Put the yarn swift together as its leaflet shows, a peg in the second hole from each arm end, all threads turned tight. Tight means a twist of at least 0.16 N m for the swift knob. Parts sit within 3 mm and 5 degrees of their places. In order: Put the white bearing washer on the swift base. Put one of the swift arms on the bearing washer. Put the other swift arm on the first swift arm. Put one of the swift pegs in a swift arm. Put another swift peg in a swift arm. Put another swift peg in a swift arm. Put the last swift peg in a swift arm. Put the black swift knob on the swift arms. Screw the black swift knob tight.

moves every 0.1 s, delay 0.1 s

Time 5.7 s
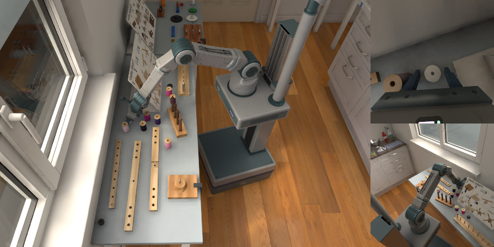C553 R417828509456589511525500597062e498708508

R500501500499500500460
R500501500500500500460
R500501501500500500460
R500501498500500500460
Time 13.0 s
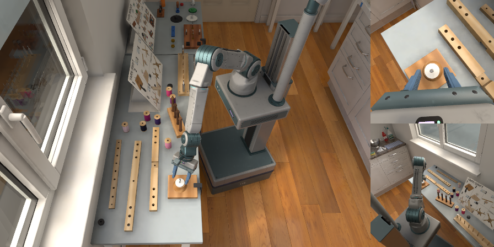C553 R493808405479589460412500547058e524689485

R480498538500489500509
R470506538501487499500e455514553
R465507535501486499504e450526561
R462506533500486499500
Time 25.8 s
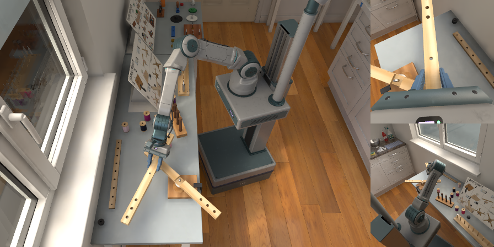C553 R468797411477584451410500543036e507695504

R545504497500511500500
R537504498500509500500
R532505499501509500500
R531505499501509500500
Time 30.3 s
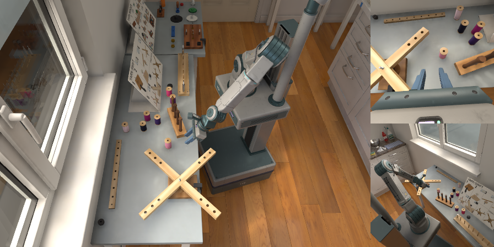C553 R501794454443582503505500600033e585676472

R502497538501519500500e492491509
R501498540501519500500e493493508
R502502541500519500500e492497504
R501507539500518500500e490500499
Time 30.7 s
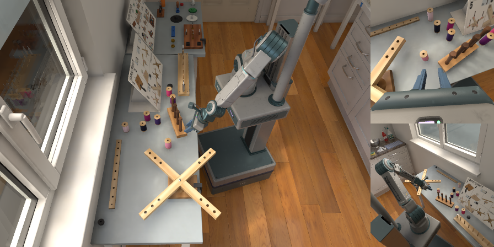C553 R502793470446582518532500595029e582673475

R498512529500514500500e490507491
R497515517501509500500e491512486
R497510507e494509490
Re498503496
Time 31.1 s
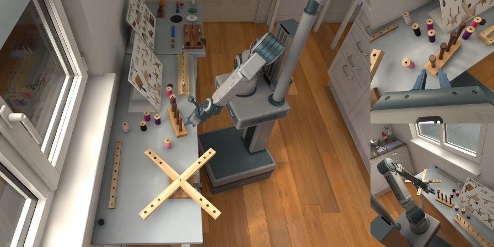C553 R501798481450582528549500587029e579677471

R500500501
hold
R499501500
R496507502
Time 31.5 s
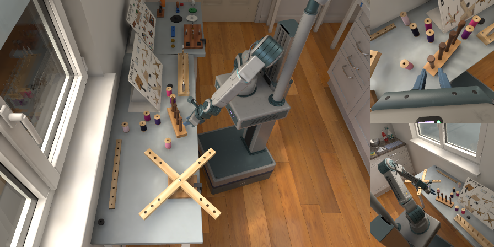C553 R501799481450582528549500587029e579677470

R492514504500501501500
R488520506
R486522508e485522481
R486520509
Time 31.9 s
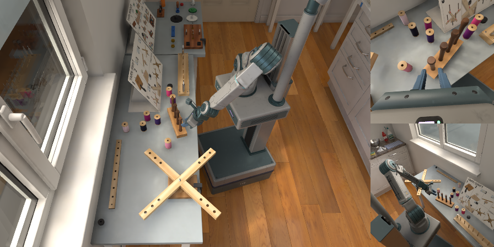C553 R497805483450581529550500587029e575685463

R487517508
R489514506
R490512505
R494507504
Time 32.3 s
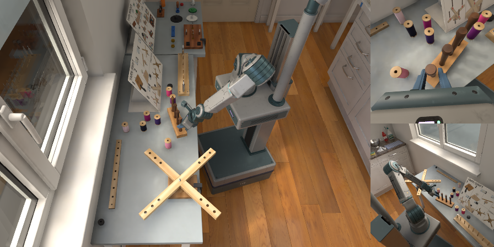C553 R492812486450582529550500587029e570692457

hold
hold
R500500500500500500471
hold
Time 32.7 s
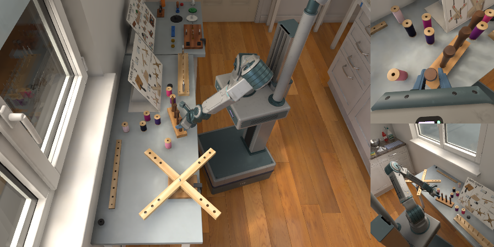C553 R491813487450582529550500587027e570693457

hold
hold
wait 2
R500492500
R500485500
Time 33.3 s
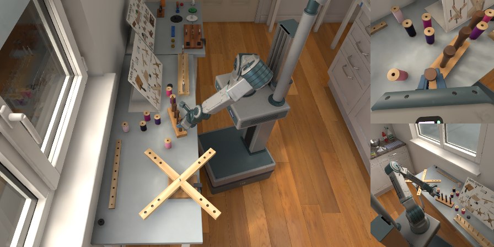C553 R491812486450582529550500587015e570692457

R500480500
R499479498500498500500
R497477486500495500500
R494475473500491500500
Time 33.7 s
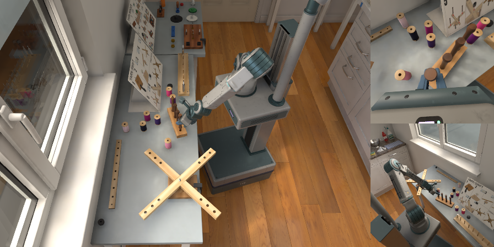C553 R491803484449582527547500589015e570682466

R490479459500488500500
R488484450500485500500
R488489445500483500500
R488490444499481500500
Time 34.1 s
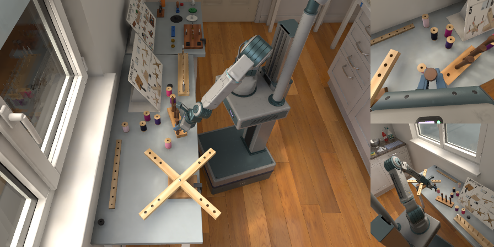C553 R486796464445582516527500596015e568677472

R488492446499481500500
R489493448500480500500
R490494449500480500500
R491494450499481500500
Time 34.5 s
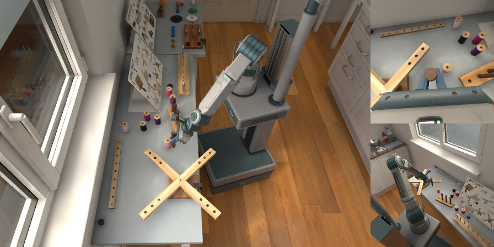C553 R481793442442582500499499600015e562677473

R490494451499481500500
R491494451500481500500
R491493451500481499500
R491493450499481499500
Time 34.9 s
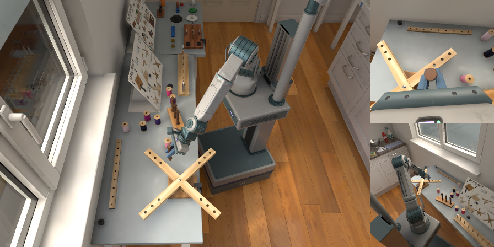C553 R477790421445582484472499596015e553679474

R490494449499480500500e472511502
R491495447499480500500e470516500
R491495445500481500500
R490496445499482500500
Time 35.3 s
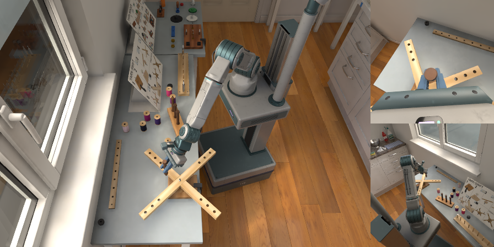C553 R473787399451582470446499584015e540686474

R490501447499484499500
R490506453499487500500
R492512466499490500500
R495515480499493500500
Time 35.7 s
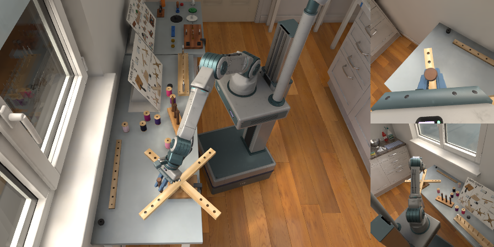C553 R469789379459582460431500572015e527699472

R497510492
hold
hold
hold
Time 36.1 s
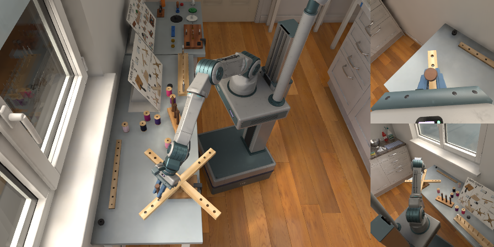C553 R468792377460582459429500570015e525703471

R496501496500500500509
R491501491
R487503487
R485502485500500500500
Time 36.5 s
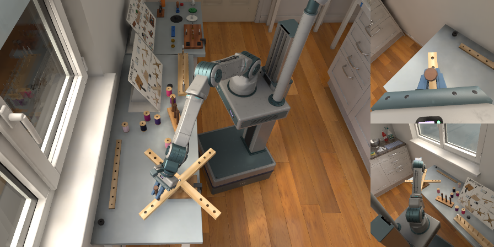C553 R465792374460582459429500570015e523708469

R487503488500500500509
R490504491
R494504494
R497505497
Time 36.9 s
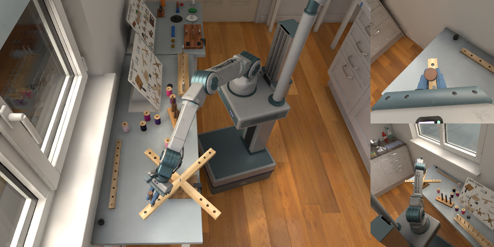C553 R460794370460582459429500570016e521716467

R499505499
R500507500
R500509500
R500511501
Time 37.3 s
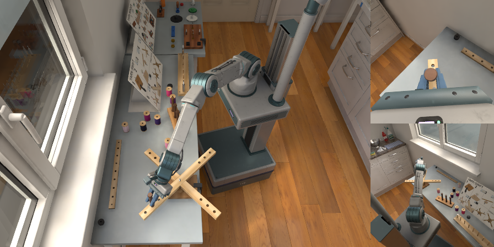C553 R460797369460582459429500570016e521718466

R500509501
R500506500
R500503500
hold
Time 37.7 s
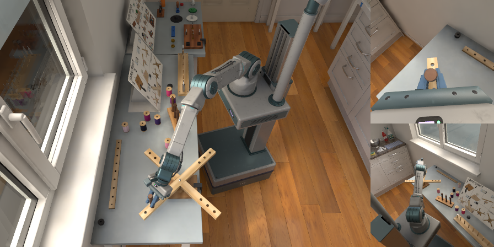C553 R460800369460582459429500570016e520719466

hold
hold
R500500500500500500520
hold
hold
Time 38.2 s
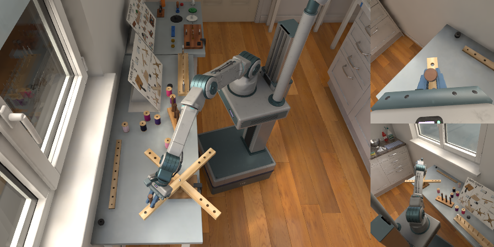C553 R460800369460582459429500570036e520719466

hold
R503495502
R507488507
R510481511
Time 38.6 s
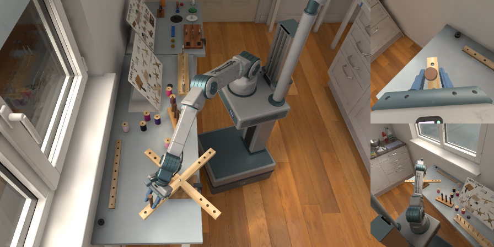C553 R461799370460582459429500570036e521716467

R512477513e509469509
R513477517500502500500e513465509
R515477523500505500500
R515481534501510500500
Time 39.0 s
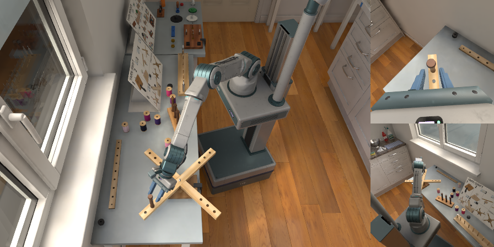C553 R466790376459582459430500571036e526701471

R514488544501514500500
R513494550500517500500
R512498552500518499500
R512500551501519499500
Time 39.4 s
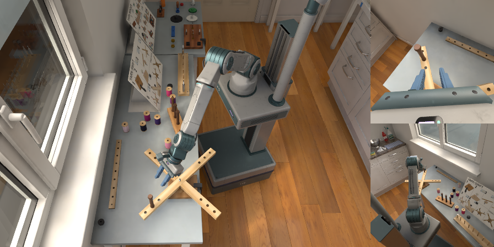C553 R472785395451581468446501584036e539685475

R511502548501519500500
R510502545501519500500e531486498
R510502544501519500500e527489499
R510502544501520500500
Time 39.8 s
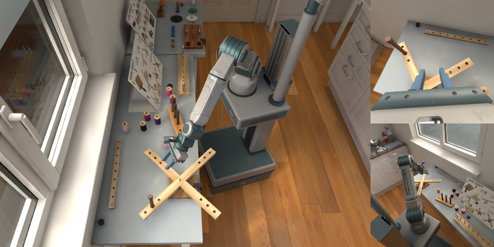C553 R477785415445582483471501596036e552678476

R510503544501519500500
R511503542501519500500
R511503542501519500500
R511503542500519500500
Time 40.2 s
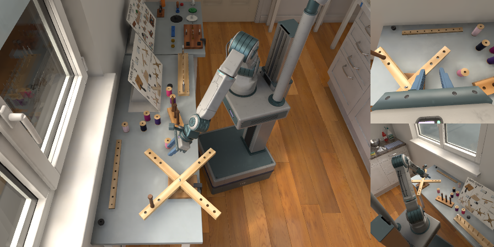C553 R481787433443582499498500600036e559675477

R511503543500519500500
R512503542501519500500
R513503543501519500500
R513503544501519500500
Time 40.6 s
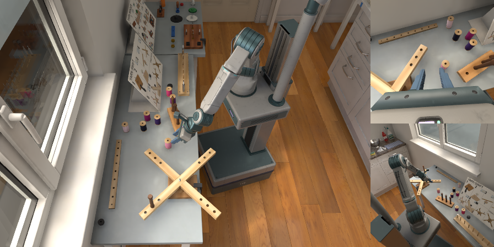C553 R487788451445582514526500597036e563672479

R513504546500518500500
R514505548500518500500e506496503
R515506549500519500500e505497503
R515509549501518500500e502499502
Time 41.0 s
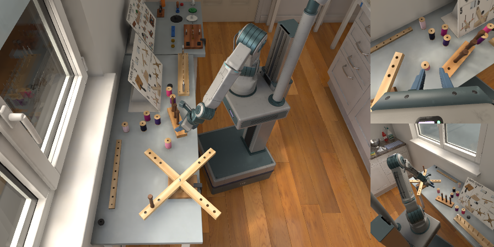C553 R493790471450582528551501586036e565670481

R512513548501516500500e498502498
R508516539501513500500e496506492
R503517525500509500500e494509488
R501513512500505499500e494509490
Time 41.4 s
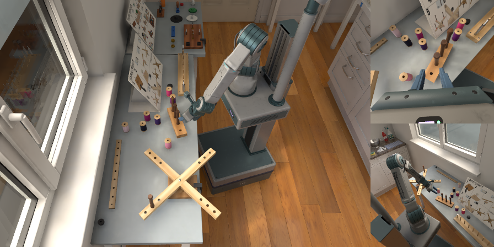C553 R497796489458582539568500573036e564672479

R500506505e497504495
Re499501499
R500500500
hold
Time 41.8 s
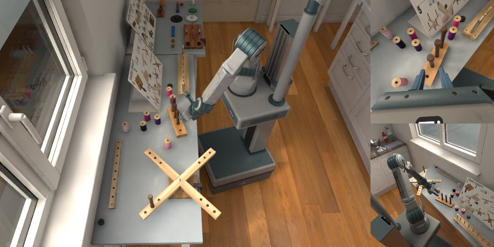C553 R497798491459582540570500571036e563673477

R497504502
R494511505
R489517508
R487521511500500501500
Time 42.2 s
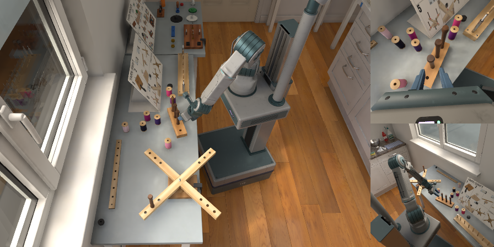C553 R495802492459582540570500571036e560677474

R487521512
R488519511
R489516510500500500500
R490514509
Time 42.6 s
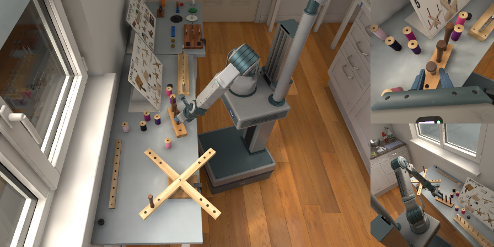C553 R490811497459582540570500571036e556686466

R493509507
R497504504
hold
hold
